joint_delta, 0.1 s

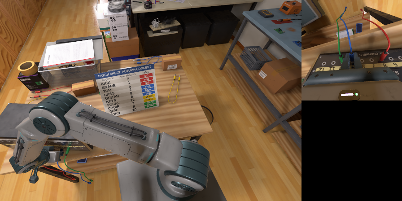R joints -55 68 23 81 -63 50 131, 354 526 810, 37 -11 -92, 30 95 1, 13. Torso joints 607. Base. Head -17 54. Camera -8 130 1609, 56 -17 -81, -29 -96 0

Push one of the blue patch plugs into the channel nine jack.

R506501493496495497495487
